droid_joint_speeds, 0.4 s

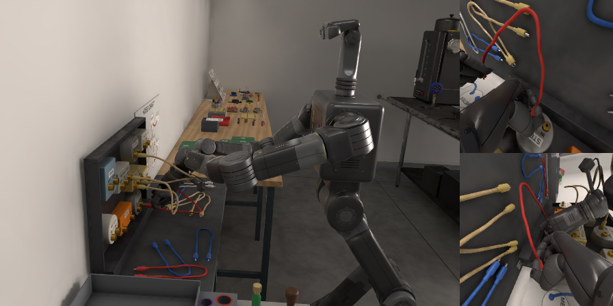R joints 34 30 -34 86 63 -47 -85, 589 -150 895, 72 -1 -69, 1 100 0, 0, tips 17 37 106, 20 55 108, 7 45 63, -11 43 56, -22 42 51. L joints 71 8 -88 65 43 -59 -52, 619 18 890, 72 44 -54, 1 76 65, 0, tips 21 -37 106, 19 -56 106, 7 -45 63, -10 -43 56, -22 -42 51. Torso joints 352. Base. Camera 326 1340 1513, 2 -96 -29, -100 -3 4

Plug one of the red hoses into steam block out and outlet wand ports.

[0.00, 0.00, 0.00, 0.00, 0.00, 0.00, 0.00, 1.00, 0.000, 0.000, 0.000, 0.000, 0.000, 0.000, 0.000, 0.000, 0.000, 0.000, 0.000, 0.000, 0.000, 0.000, 0.000, -0.01, 0.02, 0.00, 0.07, -0.03, -0.03, 0.04, 1.00, 0.000, 0.000, 0.000, 0.000, 0.000, 0.000, 0.000, 0.000, 0.000, 0.000, 0.000, 0.000, 0.000, 0.000, 0.000, 0.000, 0.000, 0.000, 0.000]
